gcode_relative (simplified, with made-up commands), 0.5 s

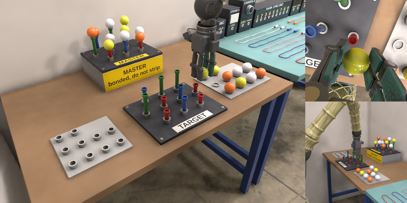R 613 -231 111, 0 -1 -100, -29 -96 0, 40. Camera 257 476 514, 54 -63 -56, -78 -63 -4

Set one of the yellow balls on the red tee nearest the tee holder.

G91 G1 X6.0 Y115.0 Z12.8 A0.0 B0.0 C0.0 S31.7
